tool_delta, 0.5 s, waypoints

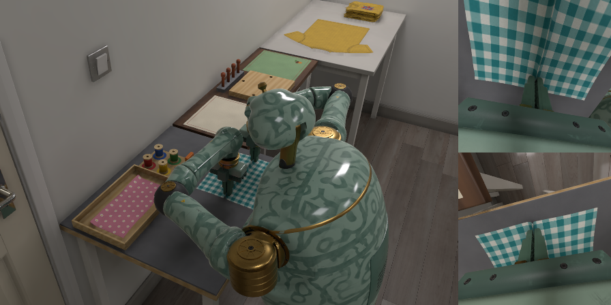R 103 986 1274, 0 100 0, 88 0 -48, 2. L 6 986 1093, 0 100 -1, 89 0 -46, 3. Base. Camera 1004, 1 60 80, 100 -1 0

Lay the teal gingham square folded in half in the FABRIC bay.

R486496410500500500503 L486496410500500501497 B500500500
